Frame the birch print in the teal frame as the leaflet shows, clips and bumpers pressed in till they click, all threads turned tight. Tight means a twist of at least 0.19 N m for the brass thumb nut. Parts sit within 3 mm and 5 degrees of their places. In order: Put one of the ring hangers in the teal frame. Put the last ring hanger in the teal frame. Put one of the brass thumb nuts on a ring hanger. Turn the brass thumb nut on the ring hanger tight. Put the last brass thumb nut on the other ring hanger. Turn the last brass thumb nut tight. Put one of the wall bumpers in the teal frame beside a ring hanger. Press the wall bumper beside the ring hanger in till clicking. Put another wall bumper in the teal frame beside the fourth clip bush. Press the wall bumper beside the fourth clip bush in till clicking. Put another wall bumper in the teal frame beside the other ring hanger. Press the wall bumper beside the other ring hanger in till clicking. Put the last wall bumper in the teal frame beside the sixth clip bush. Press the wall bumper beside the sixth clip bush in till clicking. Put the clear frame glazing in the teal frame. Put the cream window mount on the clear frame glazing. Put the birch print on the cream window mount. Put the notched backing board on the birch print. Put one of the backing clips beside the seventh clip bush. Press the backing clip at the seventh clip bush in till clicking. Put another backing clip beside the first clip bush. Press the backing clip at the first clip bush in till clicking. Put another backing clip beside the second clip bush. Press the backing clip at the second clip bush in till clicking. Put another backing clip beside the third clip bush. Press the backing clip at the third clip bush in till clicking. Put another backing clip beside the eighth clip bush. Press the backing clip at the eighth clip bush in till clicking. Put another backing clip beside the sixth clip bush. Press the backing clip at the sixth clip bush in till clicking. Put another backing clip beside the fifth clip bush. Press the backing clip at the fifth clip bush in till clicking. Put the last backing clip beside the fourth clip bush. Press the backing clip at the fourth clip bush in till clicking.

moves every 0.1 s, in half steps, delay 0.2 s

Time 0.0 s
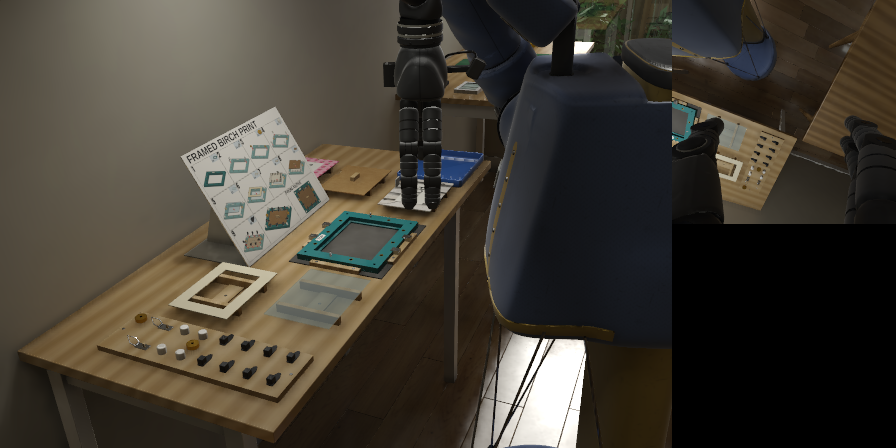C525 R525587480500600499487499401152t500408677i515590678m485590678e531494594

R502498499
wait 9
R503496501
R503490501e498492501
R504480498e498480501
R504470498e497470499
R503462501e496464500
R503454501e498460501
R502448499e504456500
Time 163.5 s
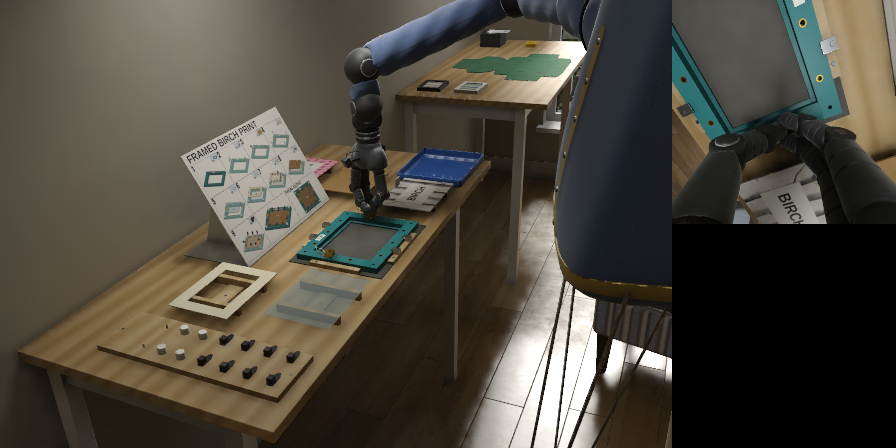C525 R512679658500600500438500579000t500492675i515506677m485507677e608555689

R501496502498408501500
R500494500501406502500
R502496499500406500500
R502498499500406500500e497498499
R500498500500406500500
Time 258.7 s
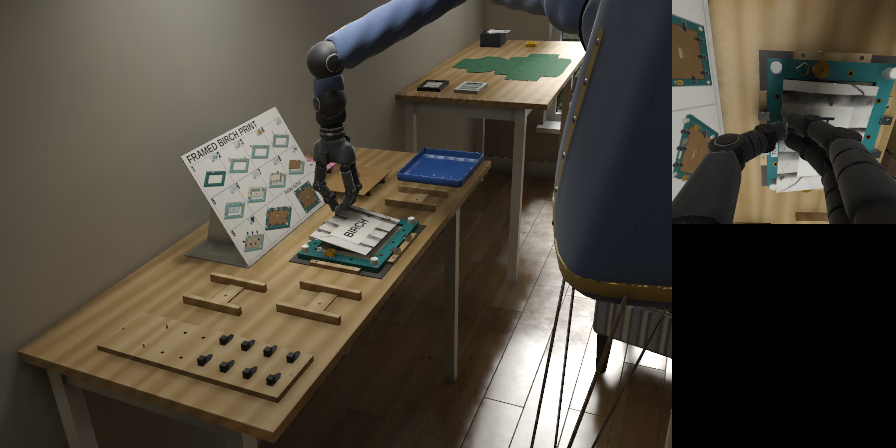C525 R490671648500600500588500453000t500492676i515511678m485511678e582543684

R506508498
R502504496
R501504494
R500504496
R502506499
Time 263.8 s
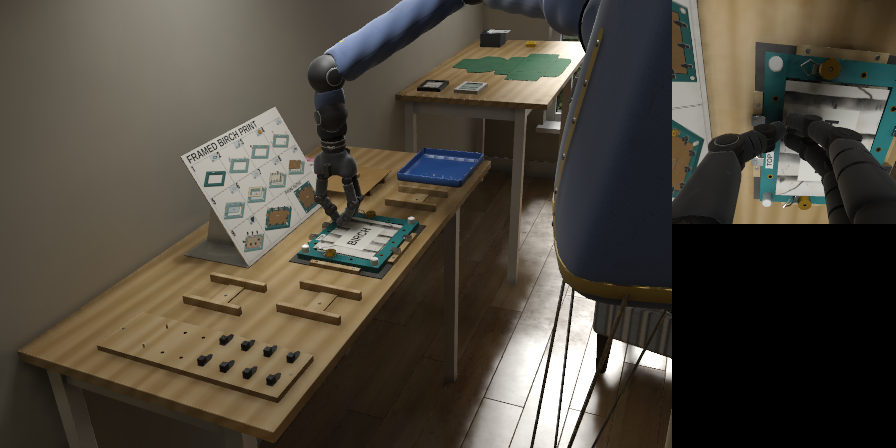C525 R491678647501600501590500457000t500491676i515511678m485511677e580545683

R501480497
R501488497
hold
hold
hold
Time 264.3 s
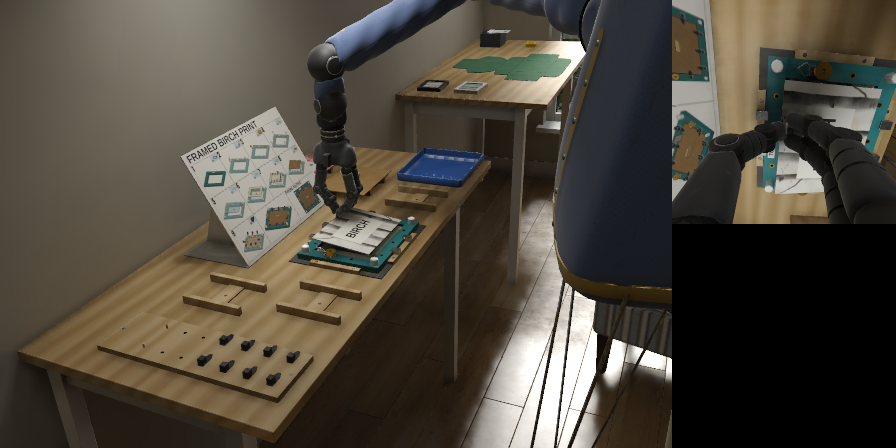C525 R491673647500600501590500457000t500492676i515511678m485511677e582543684

hold
R503502498502500499500
R504508500
R504508500
R502506499500498500500
R501504497
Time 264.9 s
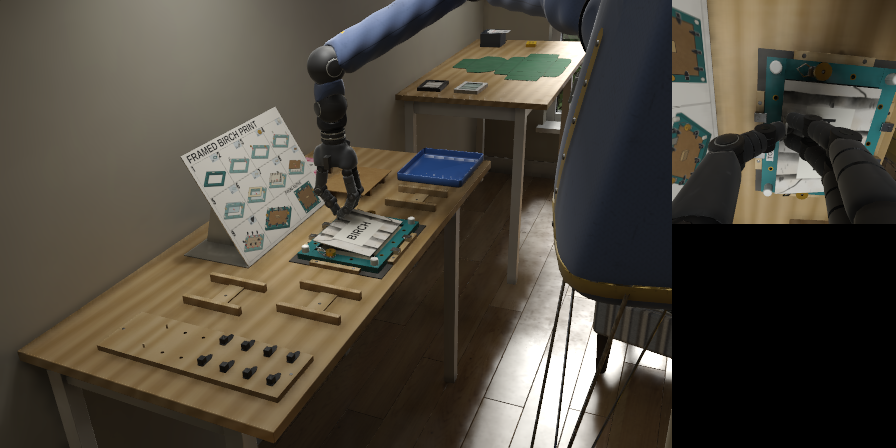C525 R491674648501600502590500457000t500492676i515511678m485511677e581543683

R500504496500500500500
R502504499
R503506501
R504506500
R502506496
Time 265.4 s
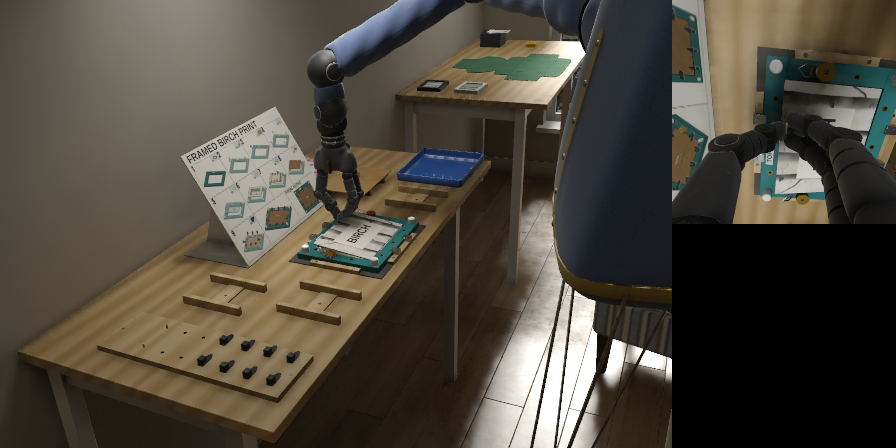C525 R491677648501600502590500457000t500492676i515511678m485511677e581544683

R500506496
R501506497
R501504497
R502504496i500485493
R502504496
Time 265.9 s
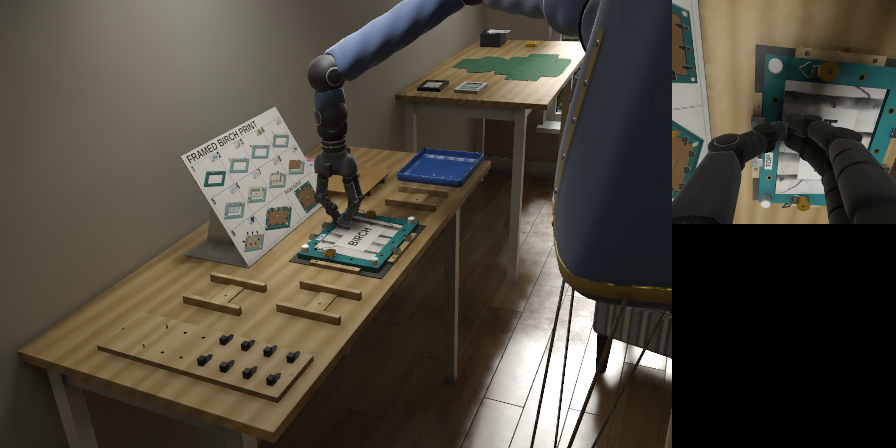C525 R491679648501600501590500457000t500491676i515511678m485511677e580546683

R502506496e494498499
R501504497e494498499
R501502497
hold
hold
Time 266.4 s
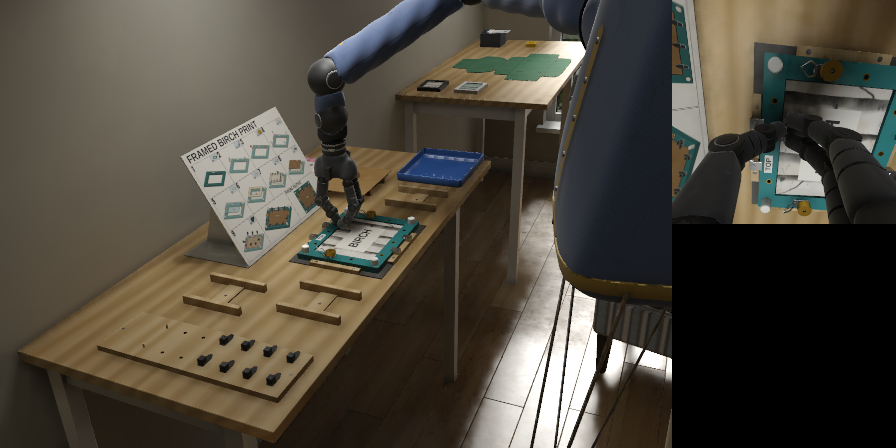C525 R491681648501600501590499457000t500491676i515511678m485511677e579545683

hold
Rt500508497i500492497m500494498
Rt500499500i500499500m500499500
Rt500499500i500501500m500501500
Rt500498500i500503500m500503500
Rt500497500i500504500m500504500
Rt500490500i500508500m500509500
Rt500485499i500512500m500512500
Rt500488500i500509500m500509501
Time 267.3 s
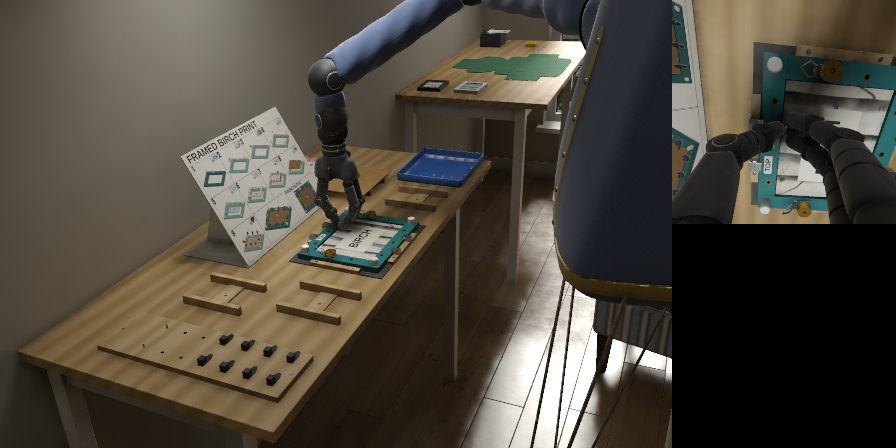C525 R491682648501600501590499457003t500488677i515514678m485514678e579546683

Ri500505500
hold
R501494497
R501488497t500498500
R501480497
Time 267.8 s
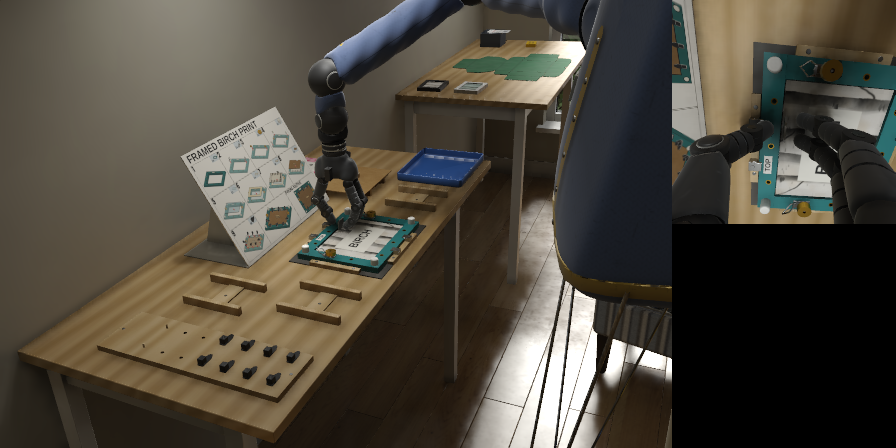C525 R491682648501600501590500457027t500475677i515525678m485525678e579546683

R502472499
R503458508
R505442523
R508446549
R514468584t500501500
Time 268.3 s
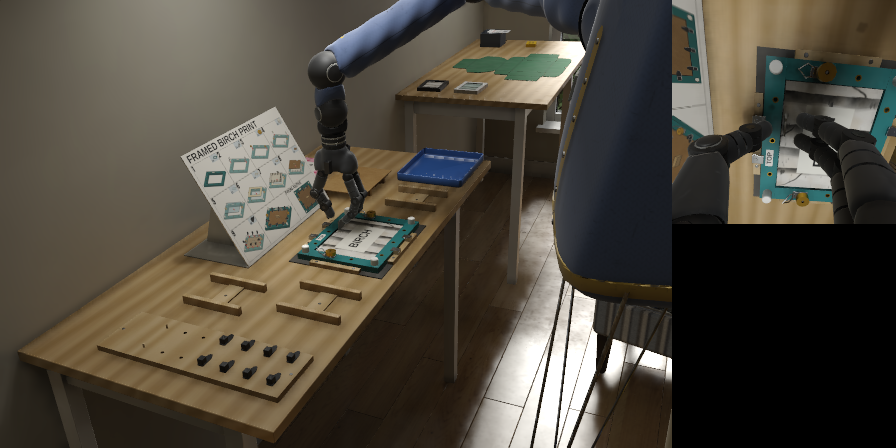C525 R491676648501600501590500457029t500473677i515525678m485525678e581544684

R516486609500502500500e545496511
R516494621e539500508
R517496622e536502508
R519498621500500500500e530506507
R517494622e519504504
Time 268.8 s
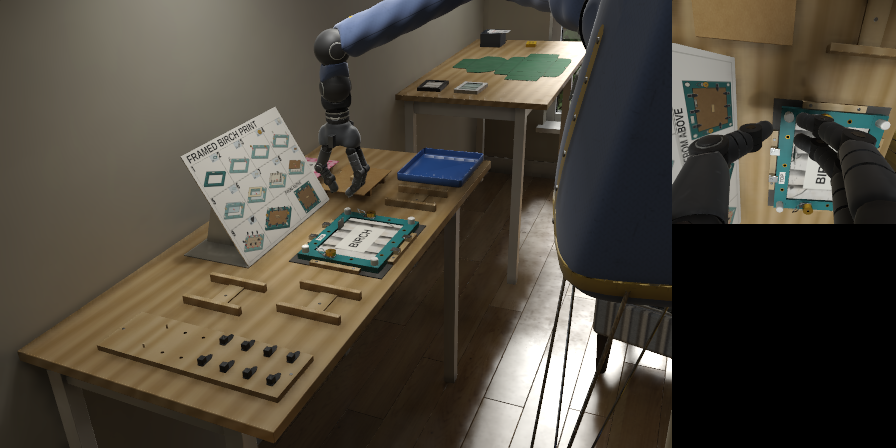C525 R495668672501600501590499456028t500474676i515525678m485525678e593541686

R517496622501502502500e511504502
R517498622e500504500
R519498621
R514504603
R513518575
